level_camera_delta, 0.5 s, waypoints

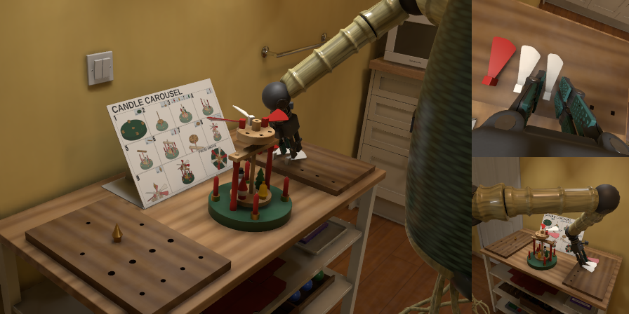R 220 676 1587, 31 87 38, 77 0 -63, 28. Base. Camera 752, 2 41 91, 100 -6 0

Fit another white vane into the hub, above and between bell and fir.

R500518500500500499500 B500500500
